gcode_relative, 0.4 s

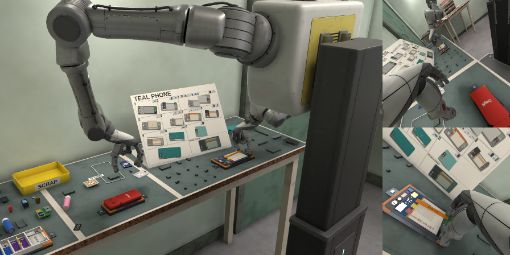R 401 -214 29, -17 0 -99, 99 -4 -17, 14, tips 16 30 122, 18 72 124, 7 47 80, -11 44 71. L 477 310 97, 0 0 -100, 3 100 0, 63, tips 12 -11 134, 25 -91 135, 6 -90 135, -11 -43 72. Base. Camera -518 901 697, 69 -62 -37, -66 -75 2

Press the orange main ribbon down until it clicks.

T1 G91 G1 X-0.3 Y0.5 Z-6.9
T2 G91 G1 X0.0 Y0.0 Z0.0 A0.0 B0.0 C0.0 S63.7
